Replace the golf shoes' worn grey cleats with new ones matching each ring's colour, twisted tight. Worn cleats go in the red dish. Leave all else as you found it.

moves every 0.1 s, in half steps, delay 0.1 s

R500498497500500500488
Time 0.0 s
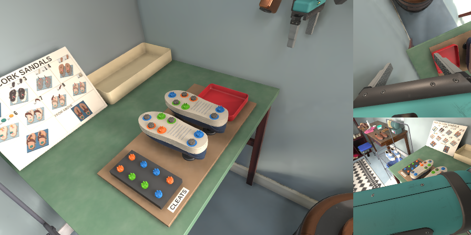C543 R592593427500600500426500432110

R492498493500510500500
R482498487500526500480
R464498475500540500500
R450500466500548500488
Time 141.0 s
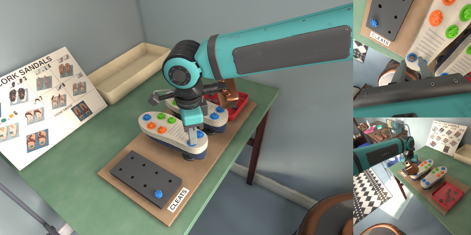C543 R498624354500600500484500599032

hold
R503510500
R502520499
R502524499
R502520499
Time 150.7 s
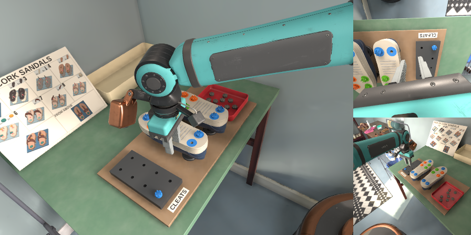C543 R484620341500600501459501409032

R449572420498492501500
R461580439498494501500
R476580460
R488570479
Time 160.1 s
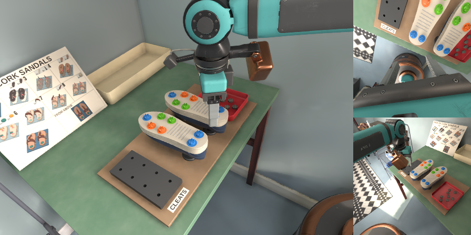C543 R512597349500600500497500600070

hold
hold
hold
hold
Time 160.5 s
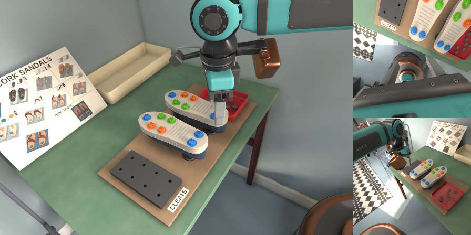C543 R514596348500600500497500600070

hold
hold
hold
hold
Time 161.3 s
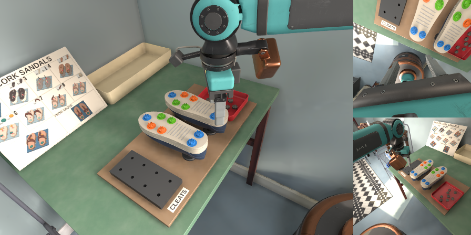C543 R514596348500600500497500600070

done
